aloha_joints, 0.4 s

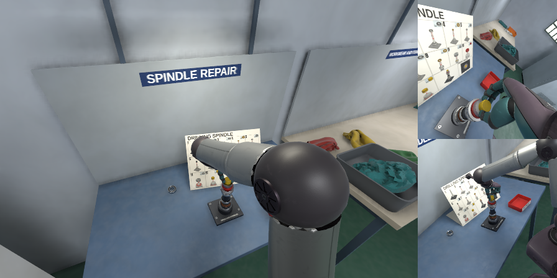R joints -31 21 -1 98 -39 68 111, 500 120 223, 0 1 -100, 43 -90 -1, 19, tips 16 27 124, 24 62 125, 5 62 125, -10 40 61, -21 40 55. Torso joints 663. Base. Camera 29 162 765, 81 7 -58, 8 -100 0
[-0.533, 0.374, -0.023, 1.713, -0.684, 1.195, 1.942, 0.20, 0.016, 0.027, 0.124, 0.024, 0.062, 0.125, 0.005, 0.062, 0.125, -0.010, 0.040, 0.061, -0.021, 0.040, 0.055, 0.663, 0.000, 0.000, 0.000]

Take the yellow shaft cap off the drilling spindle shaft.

[-0.532, 0.365, -0.023, 1.706, -0.681, 1.208, 1.931, 0.05, 0.017, 0.062, 0.110, 0.021, 0.043, 0.119, 0.005, 0.045, 0.117, -0.010, 0.041, 0.057, -0.021, 0.041, 0.053, 0.663, 0.000, 0.000, 0.000]
